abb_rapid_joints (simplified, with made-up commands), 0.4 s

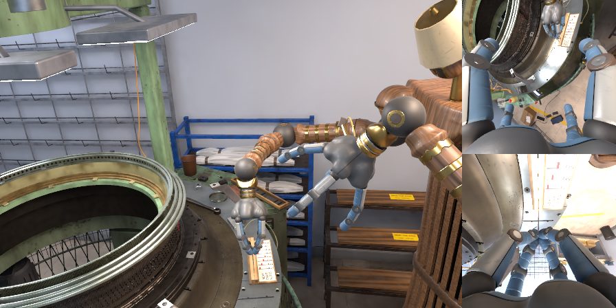R joints 40 81 -86 100 93 -70 -67, 714 -27 134, 6 46 -88, -59 73 34, 3, tips 0 -11 179, 12 0 179, 1 11 180, -12 0 180. L joints 68 92 -45 119 -75 88 -78, 602 257 510, 48 -43 -76, -70 -71 -4, 195, tips 0 110 179, 110 0 179, 0 -110 179, -110 0 179. Torso joints 541. Camera 906 1032 996, -12 -90 -41, -98 17 -7
T_ROB_R: MoveAbsJ [39.9,81.2,-86.0,100.2,92.9,-69.6,-67.3], v10, fine, tool0;
T_ROB_R: g_MoveTo 2.7;
T_ROB_R: Set_thumb [0.0,-11.2,179.5];
T_ROB_R: Set_index [12.0,-0.4,179.5];
T_ROB_R: Set_middle [0.8,11.1,179.8];
T_ROB_R: Set_ring [-11.7,-0.4,180.0];
T_ROB_L: MoveAbsJ [67.7,92.3,-45.0,119.4,-75.0,88.2,-77.6], v10, fine, tool0;
T_ROB_L: g_MoveTo 195.4;
T_ROB_L: Set_thumb [0.0,109.8,178.8];
T_ROB_L: Set_index [109.9,0.0,178.8];
T_ROB_L: Set_middle [0.0,-109.9,178.8];
T_ROB_L: Set_ring [-109.9,0.0,178.8];
Set_torso [541.3];

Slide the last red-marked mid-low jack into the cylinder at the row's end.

T_ROB_R: MoveAbsJ [42.1,82.8,-84.4,104.5,90.7,-67.5,-59.1], v80, fine, tool0;
T_ROB_R: g_MoveTo 0.0;
T_ROB_R: Set_thumb [0.0,-6.8,177.3];
T_ROB_R: Set_index [7.0,-0.4,176.5];
T_ROB_R: Set_middle [-0.2,5.1,175.9];
T_ROB_R: Set_ring [-5.6,0.5,176.8];
T_ROB_L: MoveAbsJ [67.7,92.4,-44.9,119.4,-74.9,88.2,-77.5], v10, fine, tool0;
